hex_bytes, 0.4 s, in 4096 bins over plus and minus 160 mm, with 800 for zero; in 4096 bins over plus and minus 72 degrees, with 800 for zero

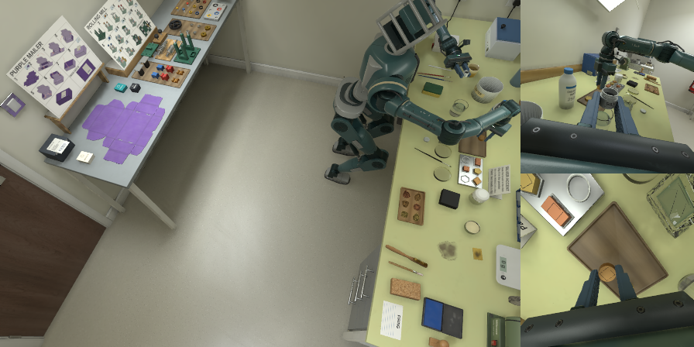R 984 1321 857, 1 100 -1, -68 1 73, 28. L 934 1209 1160, 12 6 -99, -99 0 -12, 24. Base. Camera 2184, -7 88 47, 100 8 0

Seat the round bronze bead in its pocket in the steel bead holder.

C3D7887AB800800800CAC800800800800800800FFB800800800
